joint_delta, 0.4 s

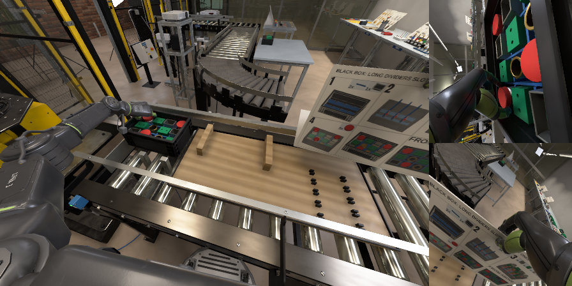R joints 128 64 -99 78 -93 78 -161, 545 -449 397, 10 -1 -99, 99 -11 10, 0, tips 13 41 123, 21 55 124, 4 52 125, -10 43 56, -22 42 51. L joints 71 53 -76 47 117 -37 -100, 672 491 72, 54 34 -77, -52 86 1, 38, tips 14 -10 124, 15 -82 125, 7 -44 70, -10 -41 61, -22 -39 55. Torso joints 459. Base. Head 10 47. Camera 103 14 555, 67 12 -73, 17 -98 0

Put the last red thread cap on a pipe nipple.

R501500500500500501500500t497522489i499489495m501486492r500499500l500500500 L503501499501498498503498t500499500i500500500m500501505r500501505l501501504 B500500500
